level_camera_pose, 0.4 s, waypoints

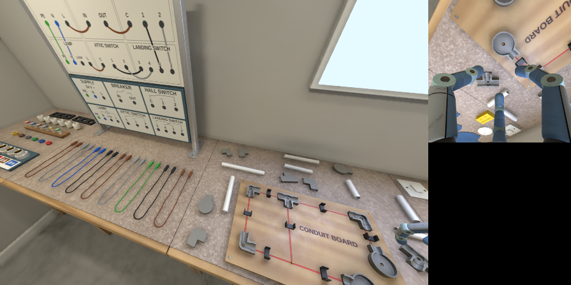R 519 430 94, 0 100 0, 4 0 100, 60, tips 0 -38 147, 32 19 147, -33 19 147. Base. Camera 543, 0 65 76, 100 0 0
R630607274500600500504500600060t500500500i500500500m500500500 B500500500

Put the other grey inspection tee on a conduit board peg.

R648605272500600499504501600060i501500500
